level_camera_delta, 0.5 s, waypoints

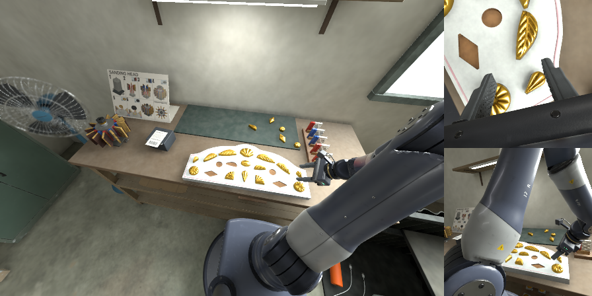R 373 621 337, -45 81 37, 43 -16 89, 60. Base. Camera 707, 0 79 61, 100 0 0

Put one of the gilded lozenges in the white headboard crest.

R500500630513418448492 B500499500
